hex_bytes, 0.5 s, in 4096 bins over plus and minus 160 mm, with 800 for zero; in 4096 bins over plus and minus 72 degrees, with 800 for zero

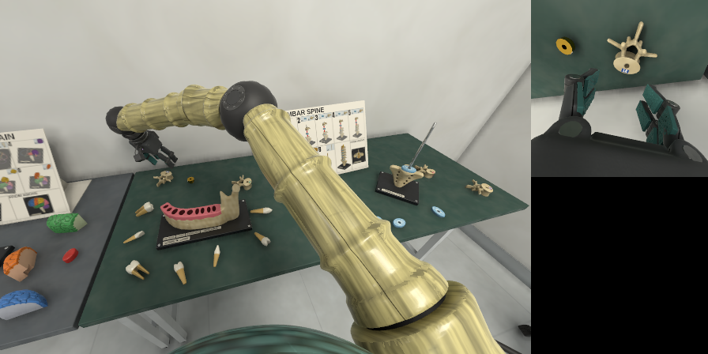R -424 485 683, 12 92 37, -96 0 29, 73. Base. Head -6 40. Camera 573, 0 65 76, 100 0 0

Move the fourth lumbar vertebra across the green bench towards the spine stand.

8C98279BF7F77FF7EA58A800800800800800
